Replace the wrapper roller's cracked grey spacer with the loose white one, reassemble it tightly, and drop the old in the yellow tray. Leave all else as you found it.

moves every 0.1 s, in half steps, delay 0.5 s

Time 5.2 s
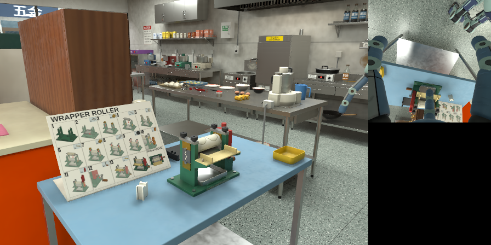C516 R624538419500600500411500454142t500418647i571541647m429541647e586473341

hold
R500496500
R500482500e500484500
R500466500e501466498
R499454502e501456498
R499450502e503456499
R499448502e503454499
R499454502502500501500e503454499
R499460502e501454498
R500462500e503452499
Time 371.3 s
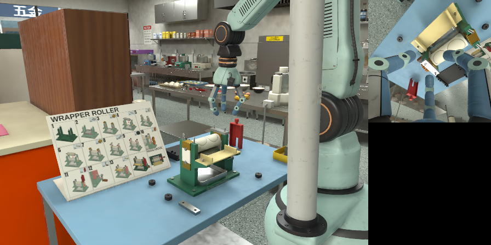C516 R535555477499600505407497538054t500465646i530517647m470517647e583444420

R436570433496448499500
R440576442496450501500
R444582451498452501500
R450590461498456501500
R456596469498460501500
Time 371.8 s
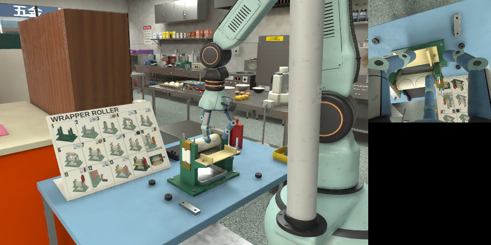C516 R521572454500600503401500487054t500465646i530517647m470517647e573446425

R470594480498466501500
R480586489498472501500
R491570496498480501500
R499550498500486502500
R500528500
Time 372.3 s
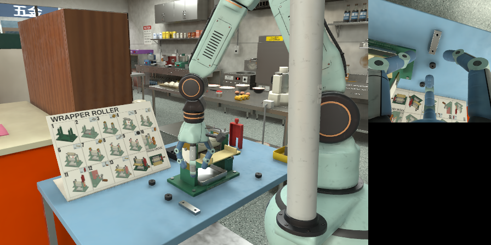C516 R508592442500600501414501450054t500465646i530517647m470517647e546456431

R500510500500498500500
hold
hold
R500510502
R500522502
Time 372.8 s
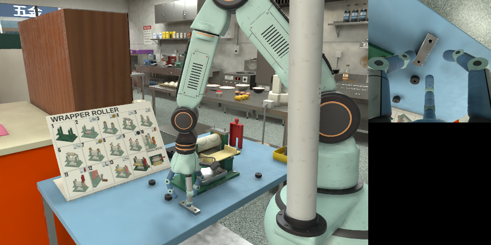C516 R504611440500600500426500433054t500465646i530517647m470517647e532467435

R502528500
R500526500
R500520500
R500516500
hold
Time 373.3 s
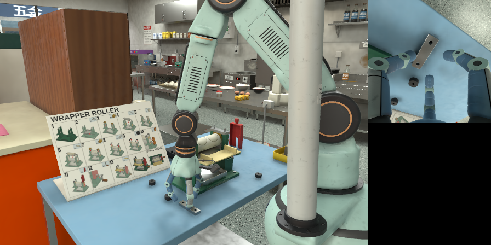C516 R504614440500600500426500433054t500465646i530517647m470517647e530469436

R502504500
Rt500505500i496498500m504498500
hold
hold
Rt500499500i496498500m504498500
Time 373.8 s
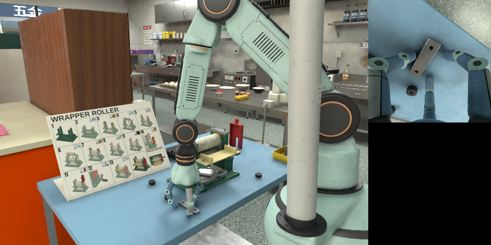C516 R504619440500600500426500433054t500465646i530517647m470517646e526472437

Rt500499500i496498500m504498500
Ri496498500m504498500
Ri496498500m504498500
Ri496498500m504498500
hold
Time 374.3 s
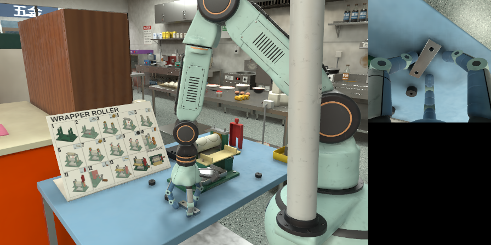C516 R504619440500600500426500433047t500469646i527516646m473516646e526472437

Ri501500500m499500500
Rt500504499i496498499m504498499
Rt500508498i492495497m508495497
Rt500511497i488493495m512493495
Rm509495496
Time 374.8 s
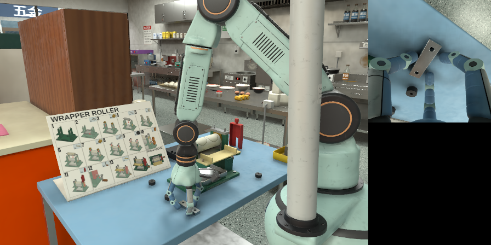C516 R504619440500600500426500433039t500469646i522513646m478513646e526472437

Rt500507498i493496497m507496497
Rt500507498
Ri497496499m504496499
Rt500508498i497496499
Rm503496499
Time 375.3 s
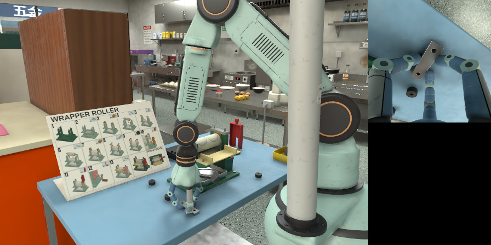C516 R504619440500600500426500433022t500475645i513509643m487509643e526472437

R498498500t500509498i497496499
R498492500
R500488500t500510497i497496499m504495498
R500488500i497495498
R500488500
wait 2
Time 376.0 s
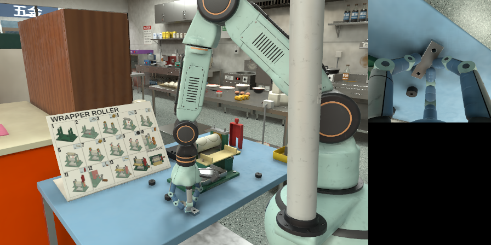C516 R504618440500600500426500433017t500475646i510508642m490508643e526472437

hold
R500504500
R500510500
R500512500
R500510500t500507497i497496498m503495498
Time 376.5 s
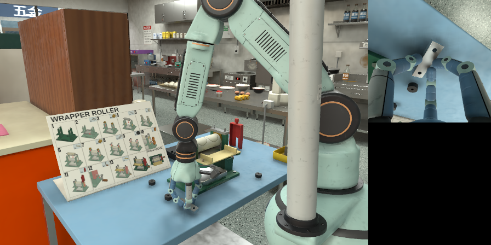C516 R504616440500600500426500433016t500477646i509509643m491509643e528470437

R500506500t500502499i499499499m501498499
Rt500499500i501501500m499501500
Rt500497500i504502501m496502501
Rt500496500i506503501m494503501
Rt500487500i519509503m480509503
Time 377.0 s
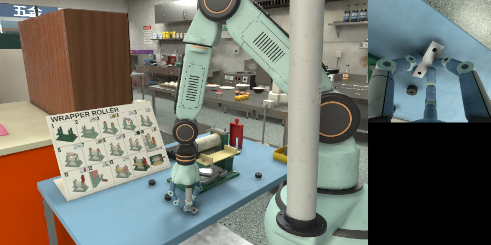C516 R504618440500600500426500433016t500477646i509509643m492509643e526472437

Ri517507503m482507503
Rt500495500
Ri507502501m493502501
hold
hold
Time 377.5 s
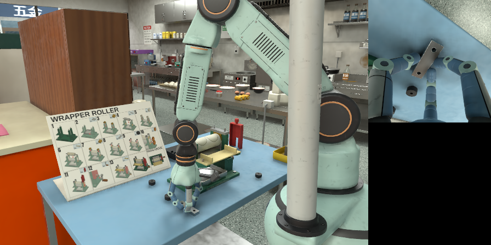C516 R504618440500600500426500433038t500467646i519514645m481514645e526472437

hold
R500486500500506500500t500502500i498498500m502498500
R500474500500518500500t500505499i493496499m507496499
R502474499500550500500t500502500i498499500m502499500
R507484498500584500500t500499501i502501501m498501501
R509492498500600500500t500498501m496502501
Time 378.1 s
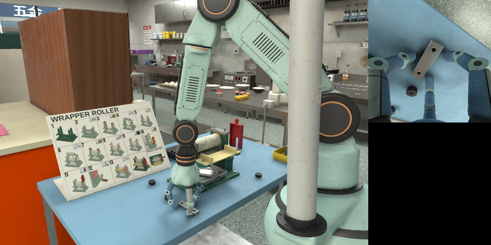C516 R504618440500600500426500433053t500465646i529517646m471517646e526472437

R509498496500600500500
R512500495500602500500
R512502495500602500500
R514502495500598500500
R514502493500592500500
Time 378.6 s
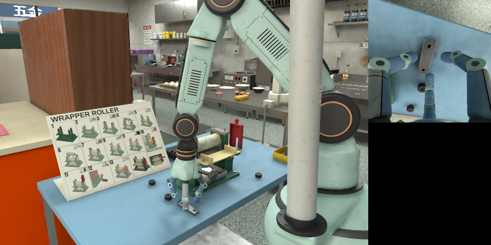C516 R505613440500600500404500472049t500467647i527516646m473516646e530468436

R510502494500558500500
hold
R500500500
R500500502500500500500
R500502500
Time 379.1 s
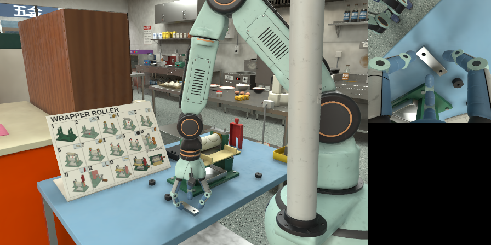C516 R508614439500600500421500561051t500466647i529517647m471517647e531467435

R498512500
R496524499
R496526499
R498520500
R500512500
